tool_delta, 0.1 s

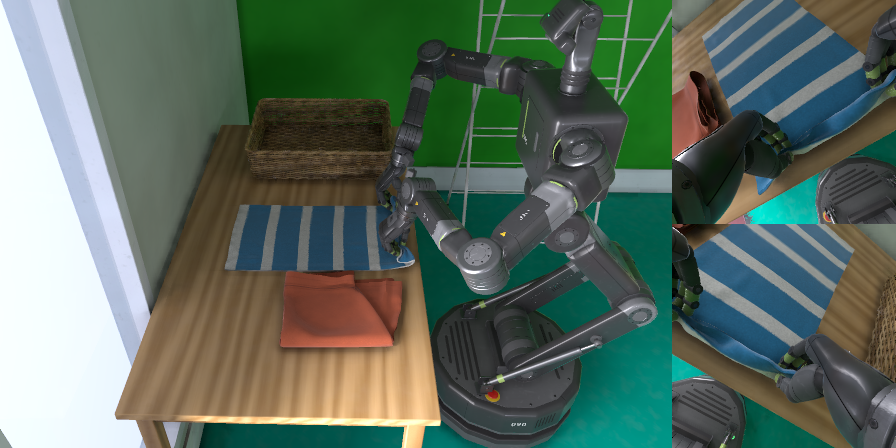R 184 1051 1416, 36 92 -14, -93 36 -3, 1, tips 17 43 122, 21 60 125, 4 59 125, -13 55 122, -27 56 109. L 181 1049 1231, 36 92 12, 93 -36 -6, 2, tips 16 -41 123, 21 -59 125, 4 -57 125, -12 -54 122, -27 -55 110. Base. Camera 1080, 0 62 78, 100 0 0

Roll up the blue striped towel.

R500503495514499500499t502523489i499483493m500492496r500500500l500500500 L500496496486500500498t503473486i499517493m500508497r500500500l500501500 B500500500
